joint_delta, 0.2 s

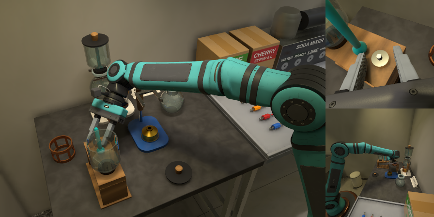R joints -11 22 88 52 84 70, 786 320 133, -25 75 -61, 95 32 0, 42. Camera 201 623 811, 53 -54 -66, -71 -70 0

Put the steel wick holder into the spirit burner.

hold
